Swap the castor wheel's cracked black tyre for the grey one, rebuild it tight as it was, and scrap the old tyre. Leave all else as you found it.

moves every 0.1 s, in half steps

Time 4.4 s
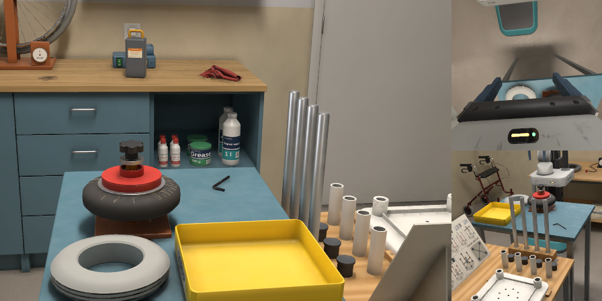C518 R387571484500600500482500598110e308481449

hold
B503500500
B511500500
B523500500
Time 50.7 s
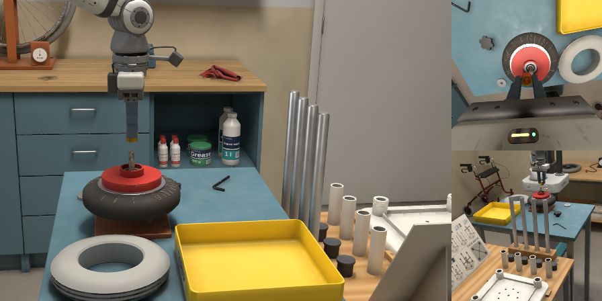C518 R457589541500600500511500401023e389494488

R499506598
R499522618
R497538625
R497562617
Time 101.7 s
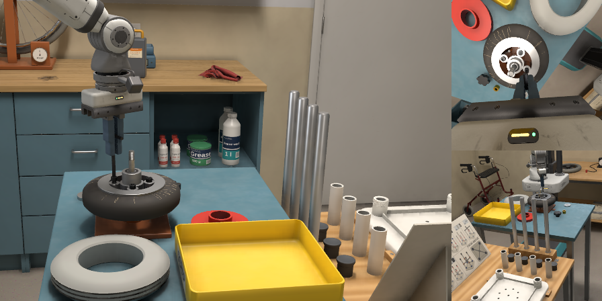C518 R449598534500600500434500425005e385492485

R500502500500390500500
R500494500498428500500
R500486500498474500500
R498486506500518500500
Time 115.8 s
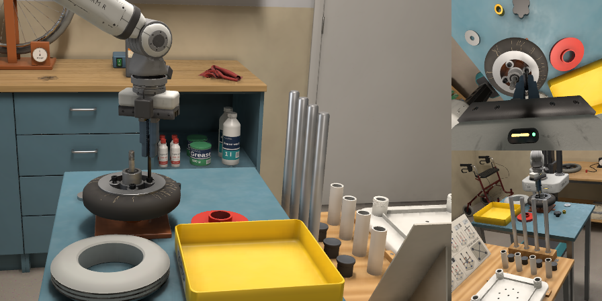C518 R466599538500600500598500482005e397500490

R500500500500452500500
R500500500500402500500
R500500500500378500500
R500500500500376500500
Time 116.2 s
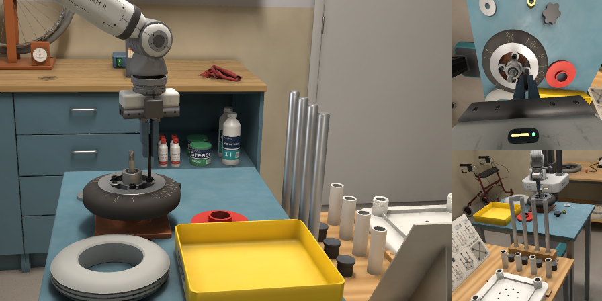C518 R466599538500600500589500546005e397500491

R500500500500376500500
R500500500500376498500
R500500498500378498500
R500500498500378500500
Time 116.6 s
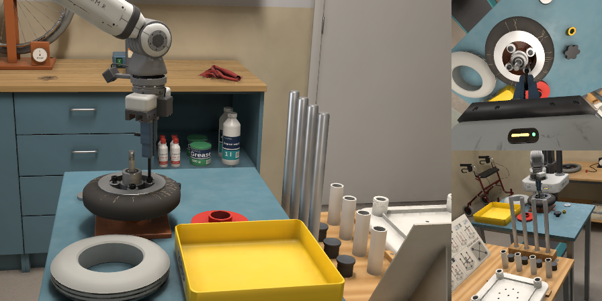C518 R466599538500600500522500598005e397500490

R500500500500376500500
R500500500500376500500
R500500500500376498500
R500500500500376500500
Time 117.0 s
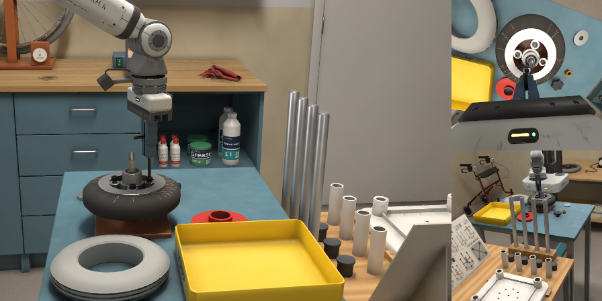C518 R466599538500600500438500579005e397500490

R500500500500376500500
R500500500500376500500
R500500500500376500500
R500500500500376500500
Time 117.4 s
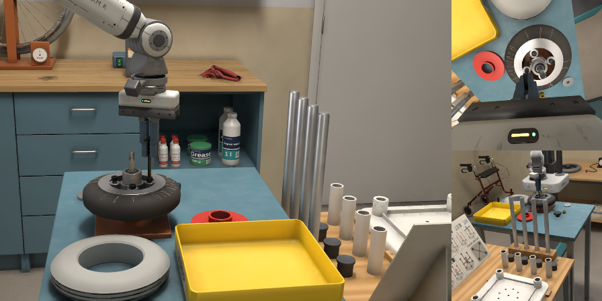C518 R466599538500600499400500503005e397500490

R500500500500376500500
R500500500502376500500
R500500500502378500500
R500500500500378500500
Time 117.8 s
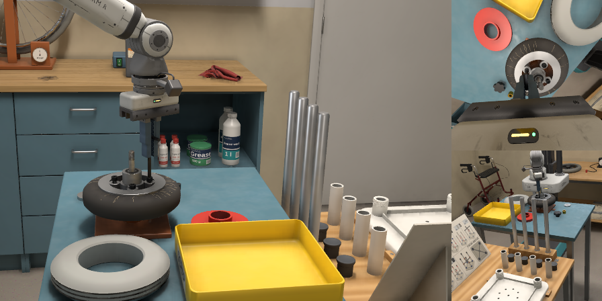C518 R466599538500600500426500433005e398500490

R500500502500376498500
R500500500500376500500
R500500500500376500500
R500498500500384500500
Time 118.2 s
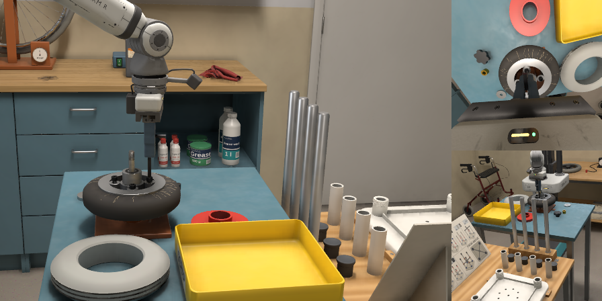C518 R466599538500600500516500401005e398500490

R498492500500424500500
R498486500500478500500
R498486500500544500500
R500494500500594500500
